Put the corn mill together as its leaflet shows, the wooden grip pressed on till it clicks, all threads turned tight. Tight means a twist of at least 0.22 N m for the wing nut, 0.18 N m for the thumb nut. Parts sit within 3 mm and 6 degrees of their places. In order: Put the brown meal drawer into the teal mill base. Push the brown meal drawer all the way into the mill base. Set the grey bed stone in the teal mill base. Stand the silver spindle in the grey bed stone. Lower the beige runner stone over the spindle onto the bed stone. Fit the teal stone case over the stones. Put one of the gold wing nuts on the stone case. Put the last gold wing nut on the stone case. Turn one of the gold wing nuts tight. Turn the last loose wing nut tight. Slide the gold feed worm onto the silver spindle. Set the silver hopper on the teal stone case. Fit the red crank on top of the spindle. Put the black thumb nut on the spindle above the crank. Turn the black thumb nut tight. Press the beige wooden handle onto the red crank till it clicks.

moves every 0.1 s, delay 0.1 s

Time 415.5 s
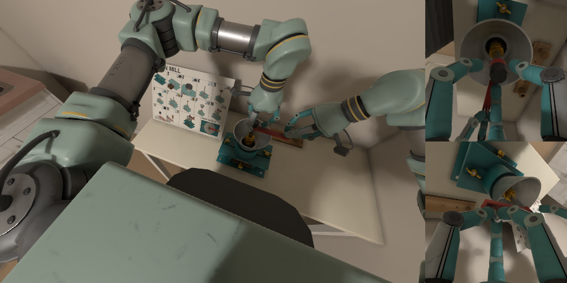C558 R566597315451585520421447532006t500488645i509506646m492506646e629582254 L539596326500600500457500590042t500529647i525485647m475485647e471534342

L498499499501424500500
L498499499501428500500
L498499499500448500500
L498499499500470500500
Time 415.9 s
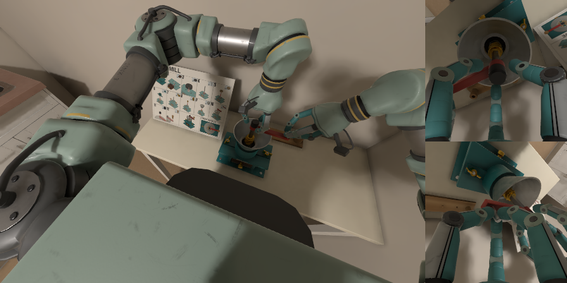C558 R566597315451585520421447532006t500488645i509506646m492506646e629582254 L539596326499600500405499530042t500529647i525485647m475485647e471539343

hold
hold
L499498499
hold
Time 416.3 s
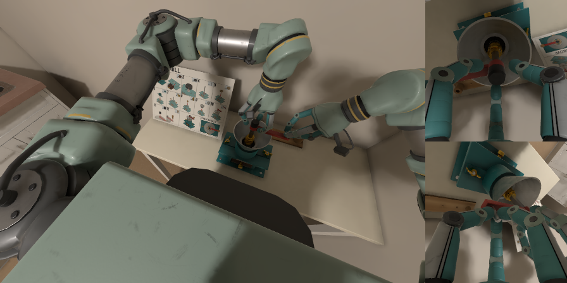C558 R566597315451585520421447532006t500488645i509506646m492506646e629582254 L539596326499600500401499513042t500529647i525485647m475485647e471541343

L499498499500501500500t500491500i492504500m507504500
L499499499500502499500t500487500i489506500m510506500
L498499499500506499500t500487500i489506500m511506500
L498499499500510499500t500497499i496502499m503502499
L498499499500520500500t500495496i493504495m508505495
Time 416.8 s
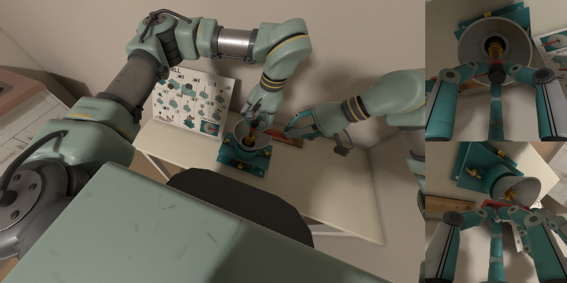C558 R566597315451585520421447532006t500488645i509506646m492506646e629582254 L539596326500600500401500515024t500519648i517490647m481489647e471541343

L499499499500533500500t500490494i488507492m515509491
L499499499500546500500t500487493i486509491m517510490
L499498499500555499500t500490496i491506495m513508493
Rt501506497i477492484 L499498499500561499500
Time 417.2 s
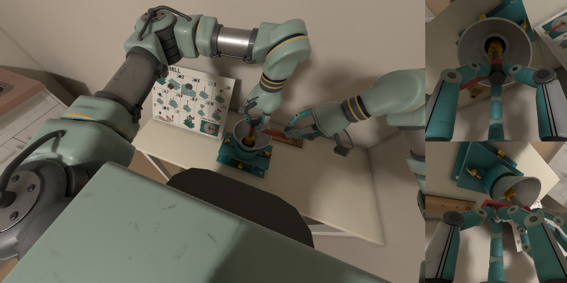C558 R566597315451585520421447532006t500488645i509506646m492506646e629581254 L539596326500600500411500545021t500519646i515491645m482490646e471539343

L499497499500563499500m513507494
L499498499501564500500t500490495
L499498499501564500500t500488494i489506494m515508492
L499498498500564500500t500486493i487507493m516509491
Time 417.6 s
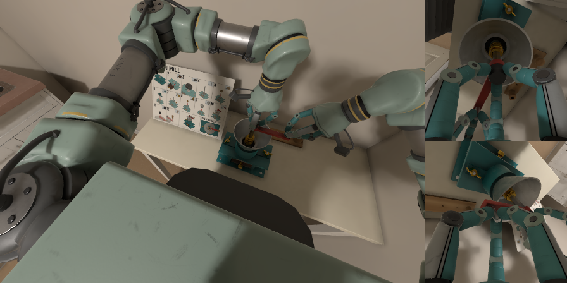C558 R566597315451585520421447532006t500488644i508505645m492505646e629581254 L539596326500600500459500591021t500519646i515492645m483491646e471535342

L499498499500564500500t500485493i485509492m518510490
L499498499500564500500i485509491
L499498498500564500500
L499497498500554500500
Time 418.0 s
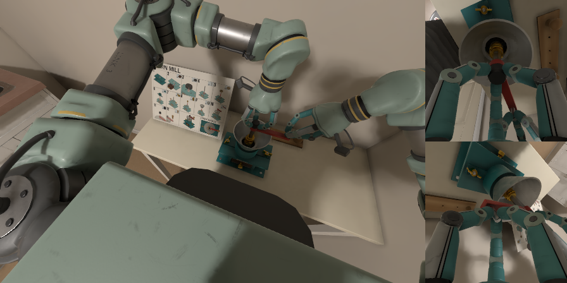C558 R566597315451585520421447532006t500487644i509505645m492505646e629581254 L539597326500600500529500596021t500519646i515492645m483490645e471531341

L499498498500535500500
hold
hold
hold
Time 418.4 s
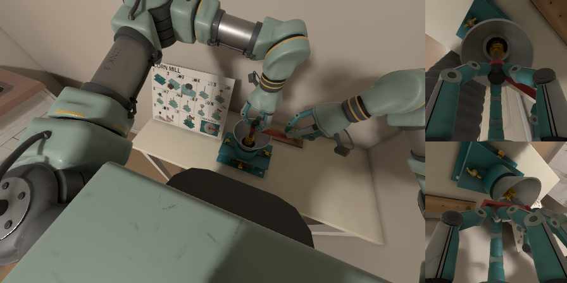C558 R566597315451585520421447532006t500487644i509505645m492505646e629581254 L539596326500600500569500572021t500518646i515492645m483490645e471528341

Lm516512490
L499498498500502499500
L499498498500510499500
L499498498500520499500
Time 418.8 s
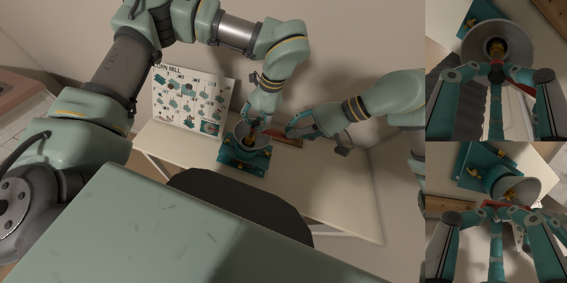C558 R566597315451585520421447532006t500487644i509505645m492505646e629581254 L539597326500600500571500570021t500519646i515492645m483490645e471528341

L499498498500528500500
L499498498500532500500
L499498498500533500500
L499498498500533500500
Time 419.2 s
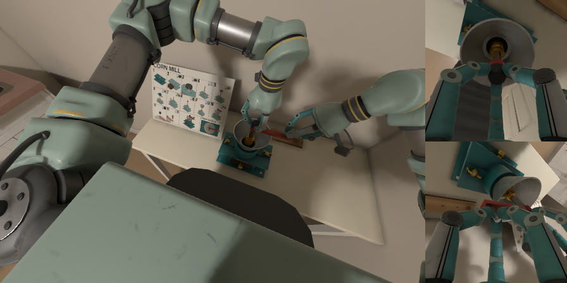C558 R566597315451585520421447532006t500487644i509505645m492505646e629581254 L539597326500600500586500550021t500518646i515491645m483491646e471527341

L499498498500533500500
L499498498500533500500
Rt501507497i477493485m521489484 L499498498500534500500
L499498498500534500500t500486493i487511492m519510490
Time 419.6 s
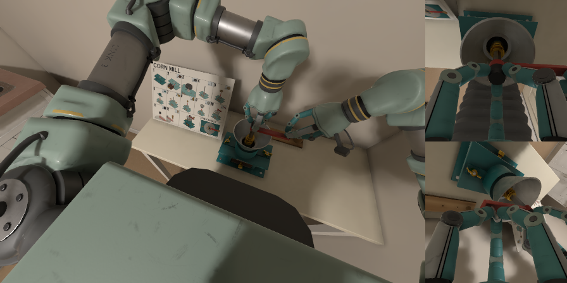C558 R566597315451585520421447532006t500487644i509505645m492505646e629581254 L539597326500600500599500516021t500518646i514491645m482491646e471525340

L499498498500534500500
L499498498500533500500
L499498498500533500500i489511492m521509488
L498497498500534500500
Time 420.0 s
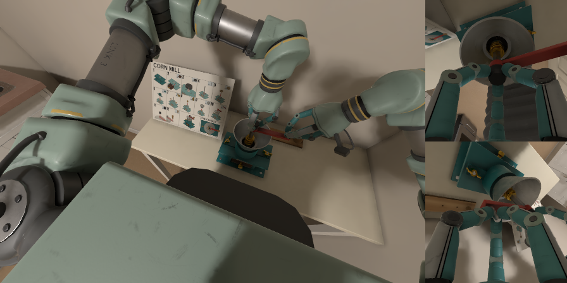C558 R566597315451585520421447532006t500487644i509505645m492505645e629581254 L539597326500600500598500479020t500518645i513490645m480492646e471524340

L498497498500534500500i490512493m522507489
L498497498500534500500
L498498498500534500500i491512494m523506489
L498498498500534500500
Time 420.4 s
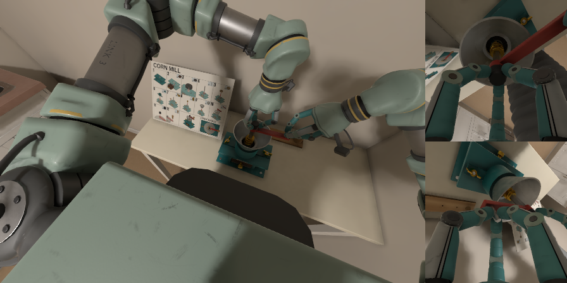C558 R566596315451585519421447532006t500488644i509505645m492505645e629581254 L540596326500600500583500445020t500518645i512491645m479493646e471523339

L497498498500534500500i493512493m525504488
L497498498500533500500t499488494i493511494m527502488
Rt501506498 L496497498500527500500t499488494m529500488
L496497498500521500500
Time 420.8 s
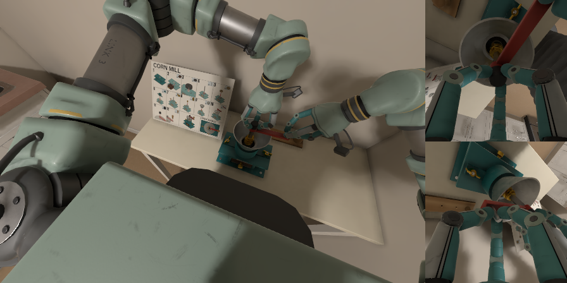C558 R565596315451585519421447532006t500488644i509506646m492506645e628582254 L540597326501600500555500416020t500517645i512492644m477495646e472521339

L496497498500516500500t499488494i494511494m529499487
L496498499500513500500t499488494i489514492m528501487
L497498499500512500500t499490494i484516489m523501488
L498498499500513501500t499490495i484517490m522501489
